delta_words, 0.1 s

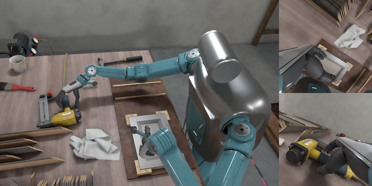R -307 942 837, -12 86 -50, -90 -31 -32, 62, tips 14 7 124, 21 83 125, 4 86 125. L 80 769 530, -4 44 90, 10 -89 44, 73, tips 15 -3 124, 21 -91 125, 4 -91 125. Base. Camera 1784, 5 70 71, 100 -8 0

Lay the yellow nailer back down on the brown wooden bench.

R right 15 up 39 away 19 tipaway 2 open 5t501499500i500504500m500501500 L right 0 close 1t500500500i500500500m500500500 B500500500
